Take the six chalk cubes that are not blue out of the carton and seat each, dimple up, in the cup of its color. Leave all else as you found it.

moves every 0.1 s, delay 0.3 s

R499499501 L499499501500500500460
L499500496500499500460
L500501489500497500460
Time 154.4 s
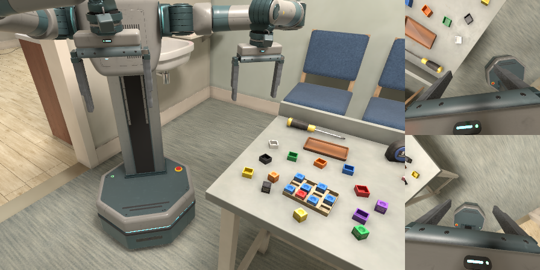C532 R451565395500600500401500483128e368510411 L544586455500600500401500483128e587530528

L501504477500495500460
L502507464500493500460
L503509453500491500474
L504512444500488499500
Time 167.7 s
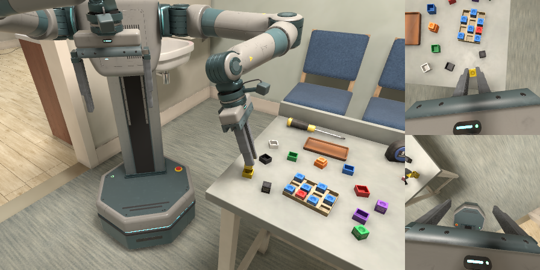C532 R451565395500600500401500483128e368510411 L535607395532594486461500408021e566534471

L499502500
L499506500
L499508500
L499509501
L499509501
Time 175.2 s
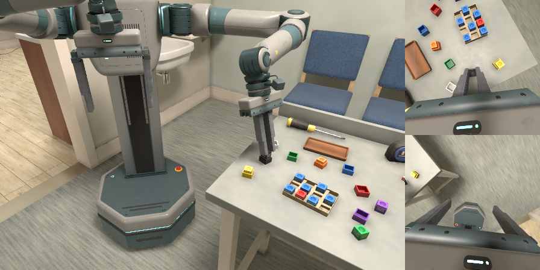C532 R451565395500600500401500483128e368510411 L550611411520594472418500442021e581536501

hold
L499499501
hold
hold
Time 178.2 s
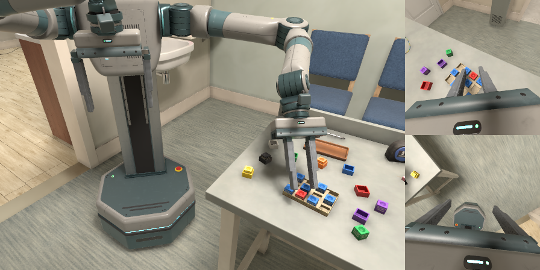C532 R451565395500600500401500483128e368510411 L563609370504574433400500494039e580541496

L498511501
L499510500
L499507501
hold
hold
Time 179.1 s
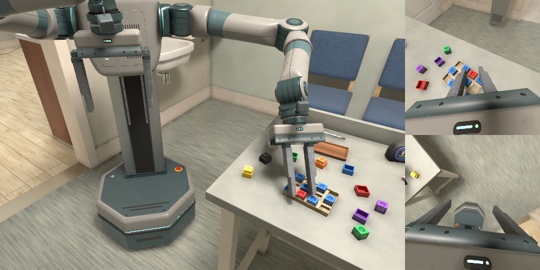C532 R451565395500600500401500483128e368510411 L563613369504574433400500494039e579542495

hold
L499498501500500500496
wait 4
L499490501
L500481501500499500500
L507470502500495500500
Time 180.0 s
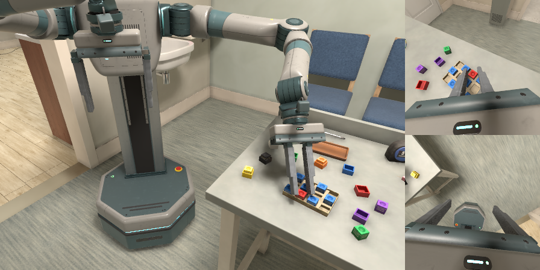C532 R451565395500600500401500483128e368510411 L563613370504574433400500494030e579542495

L518465503500491500500
L538469505500485500500
L555479508500480500500
L568489510500477500500e501497502
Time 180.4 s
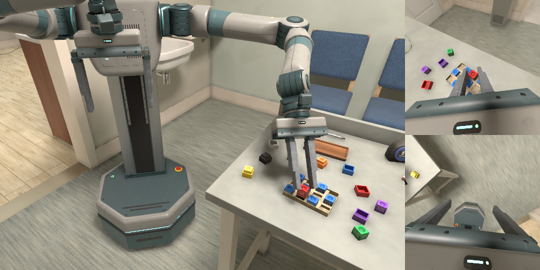C532 R451565395500600500401500483128e368510411 L565607370506574433400500491030e580541496

L573495511500476499500e500498500
L571500511500477499500e499498496
L564504510500479499500
L550509508500482499500
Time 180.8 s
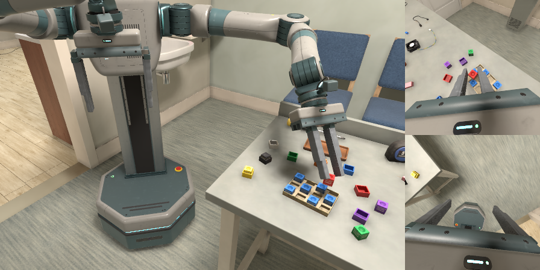C532 R451565395500600500401500483128e368510411 L583601372520575437405499469030e581538498

L535512505500486499500
L519512504
L508508502
hold
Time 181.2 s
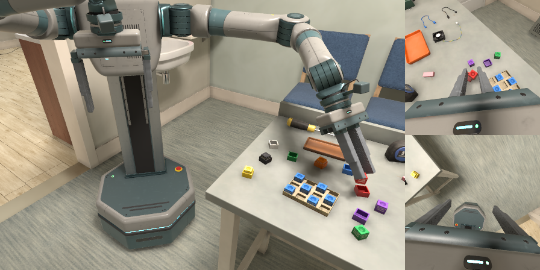C532 R451565395500600500401500483128e368510411 L603603375534575443414500448030e580538498

L499501501
hold
hold
hold
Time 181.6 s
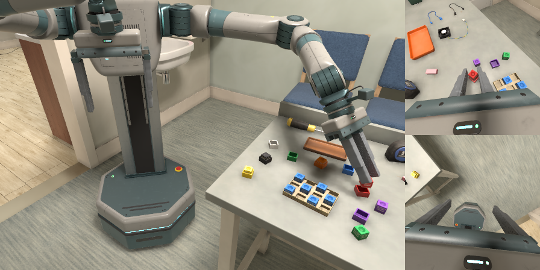C532 R451565395500600500401500483128e368510411 L607606375537575445417500444030e580540497

L498502501
L498506501
L498509501
L499509501
L499509501
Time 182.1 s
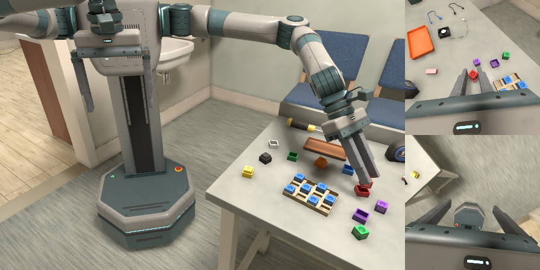C532 R451565395500600500401500483128e368510411 L607607375537575445417500444030e580540497

L499509501
L498508501
L499506501
L499503501
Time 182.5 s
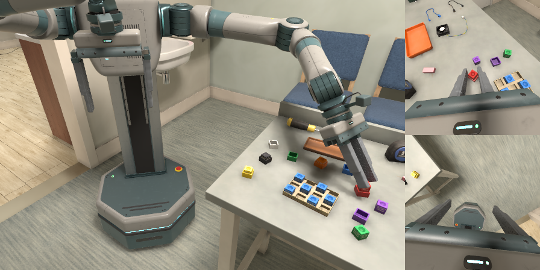C532 R451565395500600500401500483128e368510411 L607610375537575445417500444030e580541496

hold
hold
hold
L499499501500499500510
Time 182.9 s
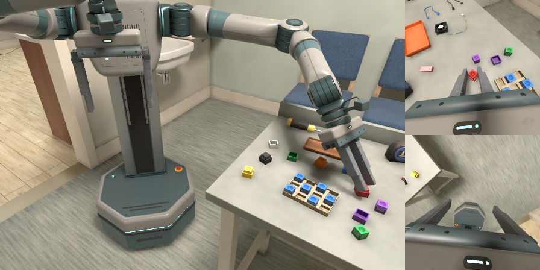C532 R451565395500600500401500483128e368510411 L607613375537575445417500444030e579543496

L499499501500499500509
hold
hold
L499494501
L499487501499499500500
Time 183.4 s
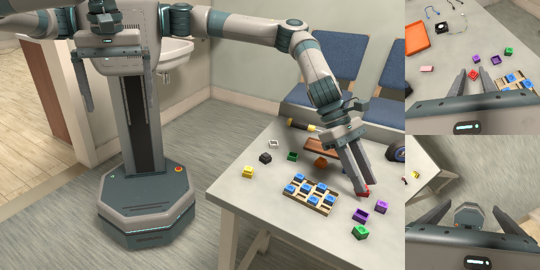C532 R451565395500600500401500483128e368510411 L607613375538575445417500444039e579543496

L501481496499495500500
L503479487500489500500
L506482476500484500500e481496459
L509489469500481500500e473498446
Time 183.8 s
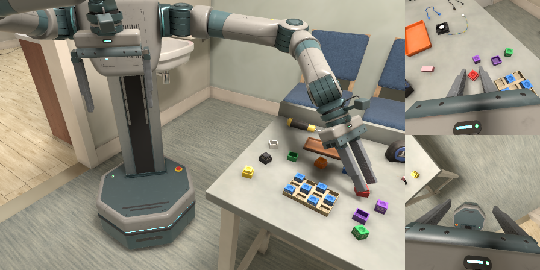C532 R451565395500600500401500483128e368510411 L607611375538574445418500443039e579543496

L509497469500482499491
L507502474500484499500
L505505484500489499500
L502505492500493499500
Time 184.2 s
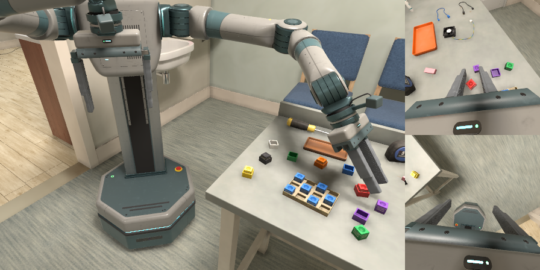C532 R451566395500600500401500483128e368510411 L609607367546575452429499430039e575541486

L501503498
hold
hold
hold
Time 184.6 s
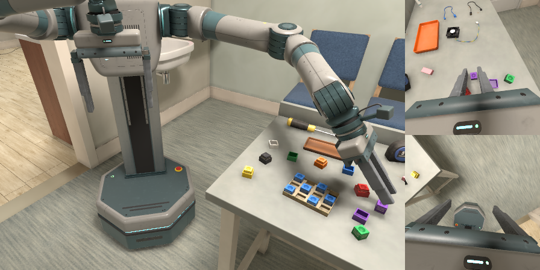C532 R451565395500600500401500483128e368510411 L611608362552575459438500421030e568542474

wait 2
L498503501
L498508501
L498511501
L499511501
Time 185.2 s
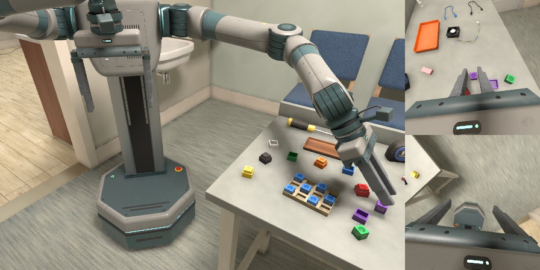C532 R451565395500600500401500483128e368510411 L611609361553574459438500421030e567543473

L499507501
hold
hold
L499498501500500500487
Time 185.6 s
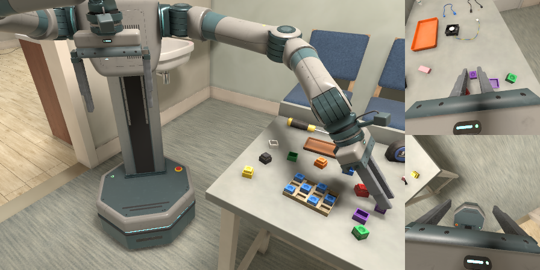C532 R451565395500600500401500483128e368510411 L611612361553574459438500421030e566545473

hold
hold
hold
L498498501499500500495
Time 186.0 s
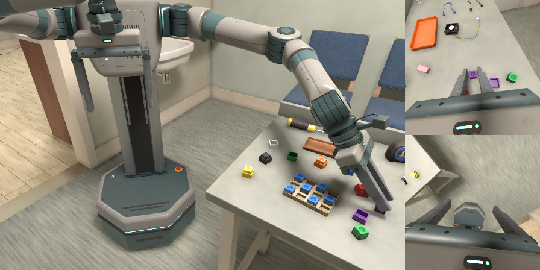C532 R451565395500600500401500483128e368510411 L611614361553574459438500421021e566545472

hold
hold
L499499501
hold
hold
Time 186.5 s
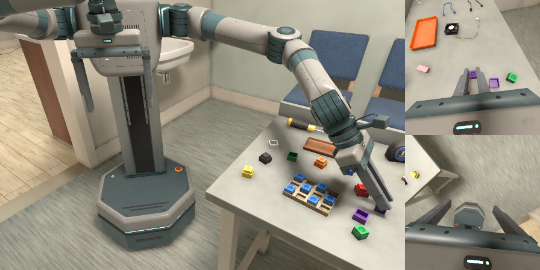C532 R451565395500600500401500483128e368510411 L611614361553574459439500421021e566545473

L499491501
L498482500
L492470498500502500500
L483464495500504500500e500483498
L469471489500506500500e496485493
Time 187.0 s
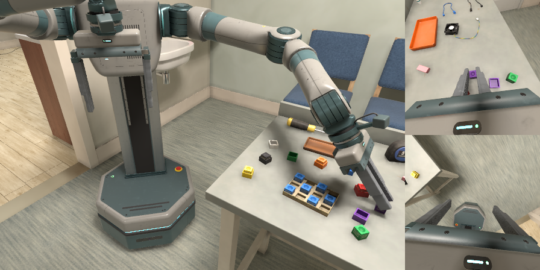C532 R451565395500600500401500483128e368510411 L611613361553574459438500421021e566545473

L458483484500507500500
L459499484500507500500
L468509488500506500500
L482511494
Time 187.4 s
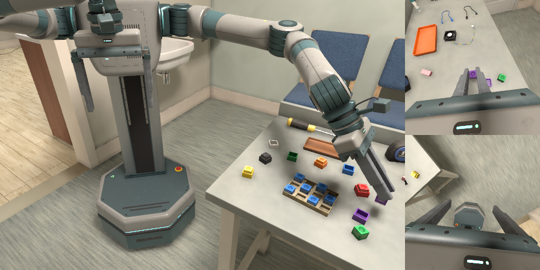C532 R451565395500600500401500483128e368510411 L605603359551574456435500424021e567540473

L491508498
hold
hold
hold
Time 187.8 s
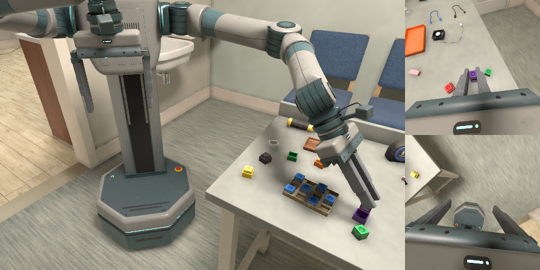C532 R451566395500600500401500483128e368509410 L596606355548574453430500428021e565541471

hold
L499503501500501499500
L499506501
L499509501
L499508501
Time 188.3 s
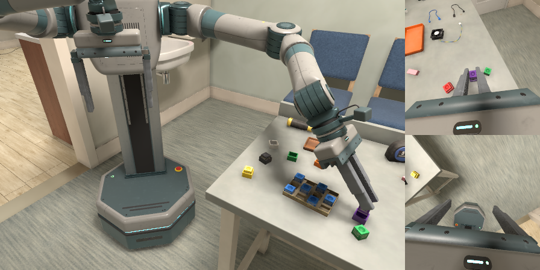C532 R451565395500600500401500483128e368509410 L595606354548574453430499428021e565541471

L498508501
L498508501
L498508501
L499507501
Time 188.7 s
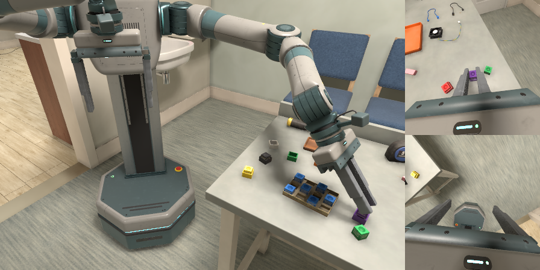C532 R451565395500600500401500483128e368509410 L595610355548574453430500429021e565543471

hold
hold
hold
L499499501500500500510
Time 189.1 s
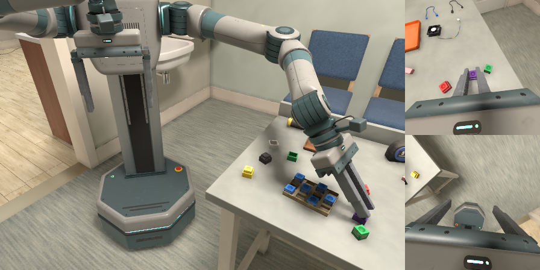C532 R451565395500600500401500483128e368509410 L595613354548574453430500429021e565545470

L499499501500500500509
hold
hold
L498497501
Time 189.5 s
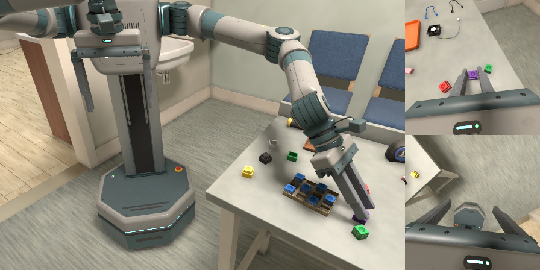C532 R451565395500600500401500483128e368509410 L595613355548574453430500429031e565545470

L499492501500501500500
L499486501500503500500
L498482499500507500500
L495482495500512500500
L492485490500517500500
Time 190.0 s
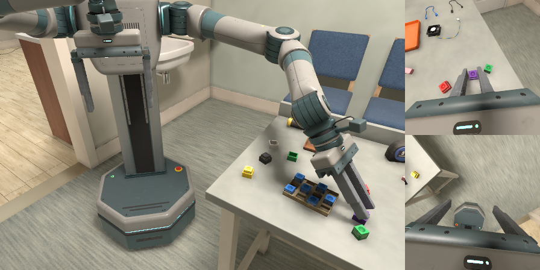C532 R451565395500600500401500483128e368509410 L595613354548574453429500429030e565545470

L489488485500520500500
L487492482500521500500
L486496480500522500500e494500492
L486499481499521500500
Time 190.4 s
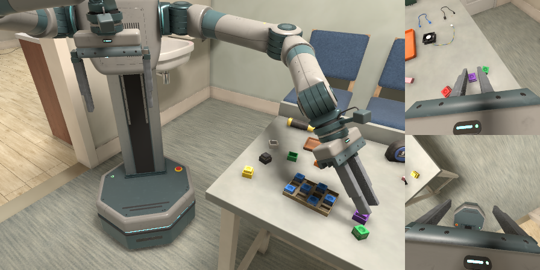C532 R451565395500600500401500483128e368509410 L594607352540574446420500440030e567543473

L488500483499520500500
L490502488499516500500
L493504491499513500500
L495505495
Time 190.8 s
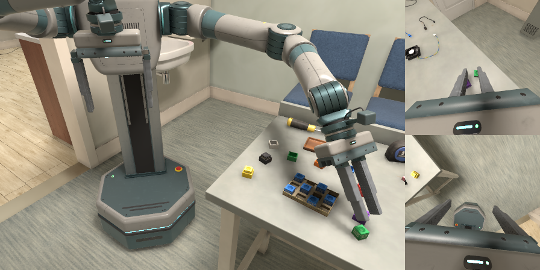C532 R451565395500600500401500483128e368509410 L590607345526574438408500461030e566542472

L496505498500504500500
hold
hold
hold
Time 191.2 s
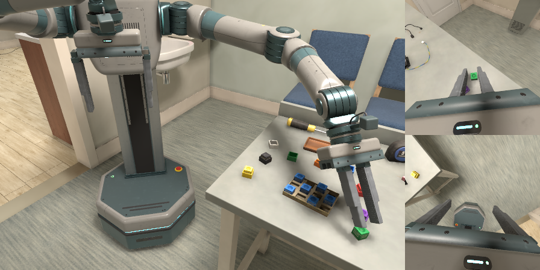C532 R451565395500600500401500483128e368509410 L588609342517574435403500474030e565545470

hold
L499503502
L499507502
L499511502
L499511501
hold
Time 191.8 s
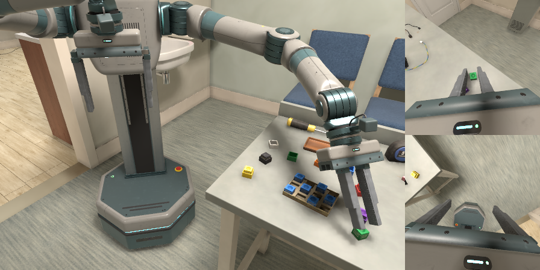C532 R451565395500600500401500483128e368509410 L588609342517574435403500475030e564545470

hold
L498499501
L498498502500500499487
hold
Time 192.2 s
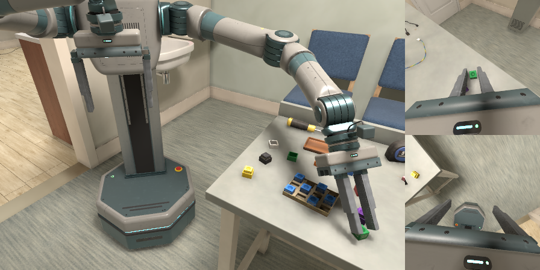C532 R451565395500600500401500483128e368509410 L588613342517574435403500475030e564547469

hold
hold
hold
hold
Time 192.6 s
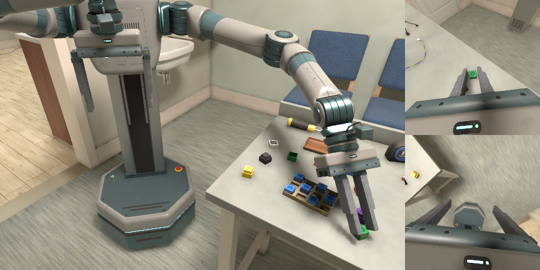C532 R451565395500600500401500483128e368509410 L588614342517574435403500475030e564548470

hold
hold
L498498501500500500495
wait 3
L499490501
L498481502
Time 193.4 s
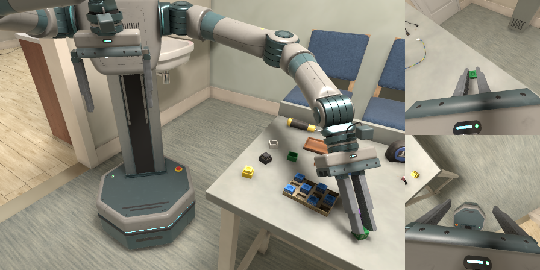C532 R451565395500600500401500483128e368509410 L588614342517574435403500475021e564547469

L497469507500503500500
L495462516500507500500
L491466533500512500500e525485534
L487475549500516501500e533487550
L484487562500518501500e535492561
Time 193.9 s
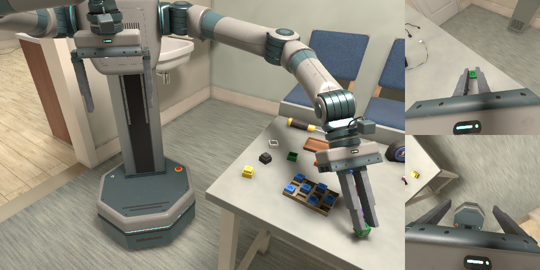C532 R451565395500600500401500483128e368509410 L587609343517574435403500475021e565545470

L482494567500519501500
L481497568500519501500
L480499569501519501500
L481500569501519500500
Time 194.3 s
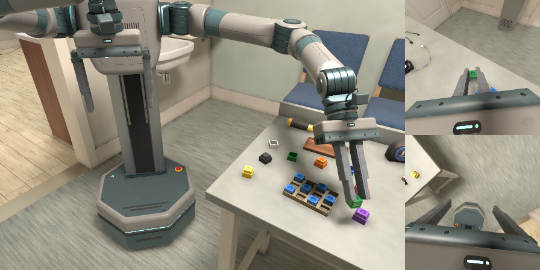C532 R451566395500600500401500483128e368509410 L585600356507574433401501490021e575540486

L481499569501520500500
L481499569500520500500
L482500569500520501500
L482504566500519501500
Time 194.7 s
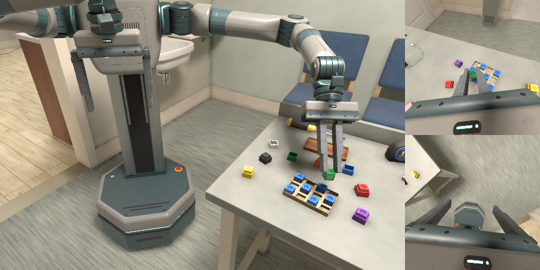C532 R451565395500600500401500483128e367509410 L579600378493574433401500511021e583540508

L484507560500517501500
L487513547501514501500
L491516532501511500500
L494515518
